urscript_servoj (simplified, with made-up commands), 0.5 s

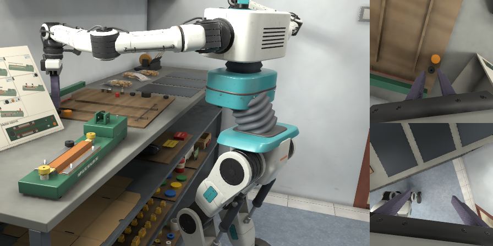R joints 108 81 -85 113 -78 109 -138, 360 -399 198, 0 0 -100, -13 -99 0, 128. L joints 79 55 -74 62 81 -93 -121, 540 472 50, 0 0 -100, -79 61 0, 37. Torso joints 326. Base. Camera -666 1231 428, 59 -75 -30, -77 -63 5
right: servoj([1.8792, 1.4052, -1.4833, 1.9745, -1.3643, 1.9080, -2.4084])
right: rq_move(0)
left: servoj([1.3732, 0.9601, -1.2934, 1.0841, 1.4193, -1.6236, -2.1189])
left: rq_move(182)
set_torso([0.326])
set_base([0.000, 0.000, 0.0000])

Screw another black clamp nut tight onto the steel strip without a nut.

left: servoj([1.3346, 0.9639, -1.2938, 1.0977, 1.4160, -1.5863, -2.1086])
set_base([0.000, 0.000, 0.0001])
